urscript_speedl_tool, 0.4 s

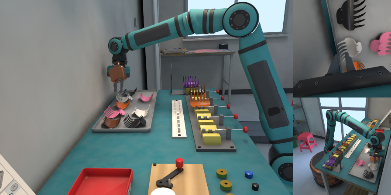R -162 297 1134, -11 99 3, 99 11 -2, 19. Camera 365, -2 29 96, 100 5 0

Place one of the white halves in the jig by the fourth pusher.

speedl(in_tool([0.000, -0.001, 0.016, -0.01, 0.00, 0.00]), a=5)
rq_move(211)
